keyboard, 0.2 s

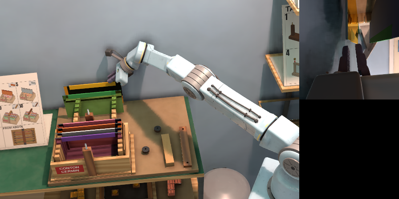R -233 1050 1347, -77 63 8, 0 13 -99, 13. Base. Camera 1218, -4 66 75, 100 7 0

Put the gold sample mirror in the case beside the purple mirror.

> a1 f19 s1
